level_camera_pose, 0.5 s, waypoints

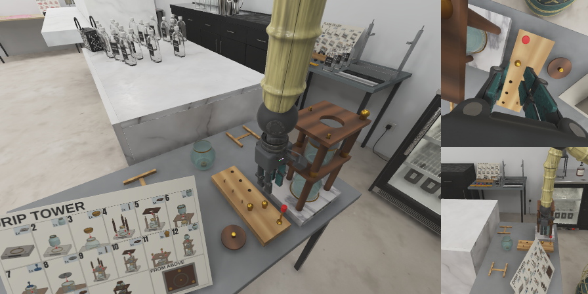R 144 459 399, 10 99 7, -83 12 -55, 30. Camera 1382, 0 64 77, 100 0 0
R536615350510599507417512445030

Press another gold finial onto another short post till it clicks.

R536618350509599508417512445030
